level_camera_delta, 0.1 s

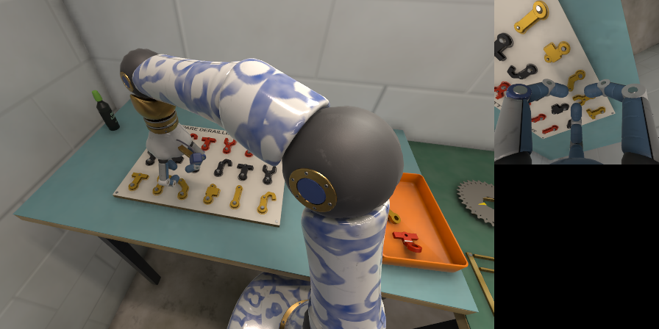R -164 421 351, -1 100 0, -95 -1 -32, 28, tips 0 -22 132, 19 10 132, -19 11 132. Base. Camera 1509, 0 74 67, 100 0 0

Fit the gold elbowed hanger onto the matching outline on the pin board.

R542459507500506499502t500499501i500501500m500501501 B500500500
